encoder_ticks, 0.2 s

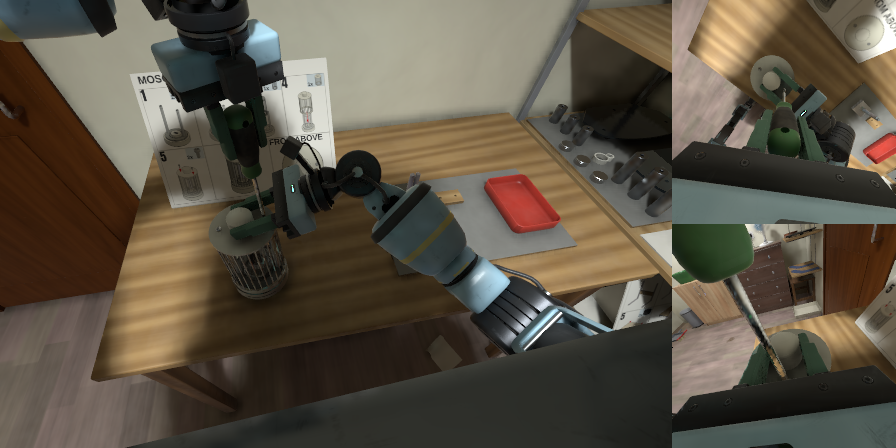R joints 60 11 -37 89 -94 63 -52, 511 75 946, 1 95 -31, 100 -2 -1, 40. L joints 136 14 -98 83 -69 91 94, 507 32 1098, 1 2 -100, 44 -90 -1, 32. Torso joints 435. Base. Head -12 52. Camera 171 -16 1339, 60 -13 -79, -21 -98 0
2728,2173,1629,3063,979,2765,1454,40,3591,2204,937,2989,1259,3087,3116,32,435,0,0,2048,1912,2641

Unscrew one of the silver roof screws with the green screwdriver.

2728,2173,1629,3062,979,2764,1451,1,3569,2210,970,2994,1233,3104,2818,0,436,0,0,2048,1912,2641
